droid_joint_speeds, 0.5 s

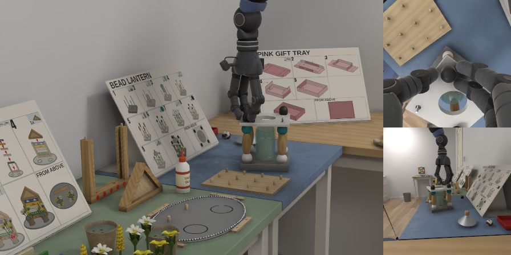R joints -22 138 -8 119 -37 22 -158, 589 -567 166, 0 0 -100, 42 -91 0, 25, tips 0 -25 176, 15 23 178, -15 22 178. Torso joints 643. Base. Camera 729 1198 538, 1 -97 -23, -100 -1 -2

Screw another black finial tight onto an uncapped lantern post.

[0.00, 0.00, 0.00, 0.00, 0.00, 0.00, 0.00, 0.94, 0.000, 0.021, -0.004, 0.000, -0.018, -0.004, 0.000, -0.020, -0.005, 0.000, 0.000, 0.000, 0.000]
